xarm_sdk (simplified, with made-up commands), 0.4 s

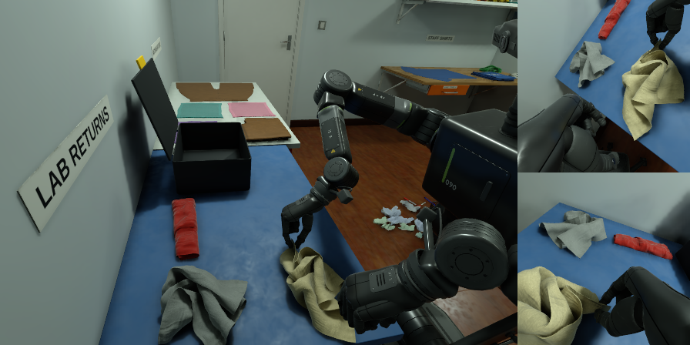R 534 -30 42, 7 30 -95, 98 -20 1, 0, tips 16 40 123, 16 55 124, 6 45 63, -10 43 56, -22 42 51. L 491 222 122, -15 7 -99, -89 42 17, 28, tips 15 -17 124, 15 -76 125, 6 -43 74, -10 -40 66, -22 -39 59. Base. Camera 749 437 577, -19 -82 -53, -98 19 5
right.set_servo_cartesian([533.6, -29.6, 42.2, 179.6, -17.9, 78.5])
right.set_gripper_position(0)
right.move_thumb(15.5, 40.5, 123.2)
right.move_index(16.4, 54.8, 124.2)
right.move_middle(6.4, 45.1, 62.7)
right.move_ring(-10.4, 42.7, 55.6)
right.move_little(-22.1, 41.7, 50.9)
left.set_servo_cartesian([491.4, 221.9, 121.7, 170.4, -0.3, -115.1])
left.set_gripper_position(249)
left.move_thumb(14.6, -16.7, 124.4)
left.move_index(15.2, -76.5, 125.4)
left.move_middle(6.2, -43.2, 74.4)
left.move_ring(-9.9, -40.0, 66.1)
left.move_little(-21.6, -39.2, 59.0)
base.move(0.0, 0.0, 0.0)

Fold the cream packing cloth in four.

right.set_servo_cartesian([538.6, -57.0, 79.8, 177.3, -16.7, 82.3])
right.move_thumb(16.3, 52.7, 118.3)
right.move_index(18.2, 42.8, 119.2)
right.move_middle(6.3, 44.5, 63.4)
right.move_ring(-10.7, 42.9, 55.3)
right.move_little(-21.6, 41.7, 50.9)
left.set_servo_cartesian([491.4, 222.1, 121.1, 170.3, -0.3, -115.1])
left.set_gripper_position(248)
left.move_thumb(14.8, -16.5, 124.4)
left.move_index(14.8, -76.5, 125.4)
left.move_ring(-9.9, -40.0, 65.8)
left.move_little(-21.3, -39.7, 58.7)
